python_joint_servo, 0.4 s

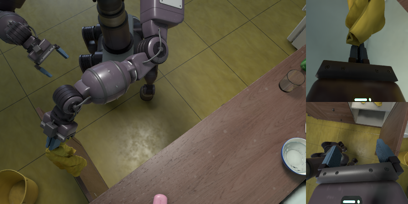R joints 6 45 -7 140 -118 71 -9, 428 -194 978, 40 63 -67, 82 -57 -5, 94. L joints 76 10 -40 64 38 -62 20, 780 -132 1070, 60 -43 -67, 58 82 -2, 3. Torso joints 237. Camera 965 182 1842, -38 2 -92, 3 100 1
right.servo_j([0.100, 0.777, -0.121, 2.448, -2.062, 1.238, -0.160])
right.gripper.move(0.094)
left.servo_j([1.321, 0.181, -0.692, 1.126, 0.656, -1.080, 0.354])
left.gripper.move(0.003)
torso.move(0.237)

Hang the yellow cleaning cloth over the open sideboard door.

left.servo_j([1.452, -0.024, -0.691, 0.778, 0.714, -0.876, 0.184])
left.gripper.move(0.005)
